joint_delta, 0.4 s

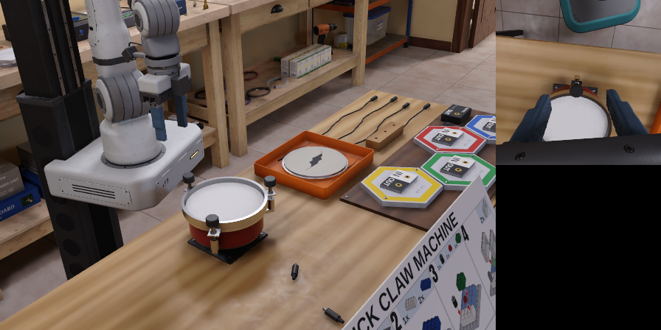R joints 36 -14 135 0 58 151, 286 -162 223, 1 -1 -100, 12 99 -1, 62. Torso joints 419. Base. Camera 823 -1017 673, -35 80 -48, 93 37 -5

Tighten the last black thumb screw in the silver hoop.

R505488496500524475528 B500500500
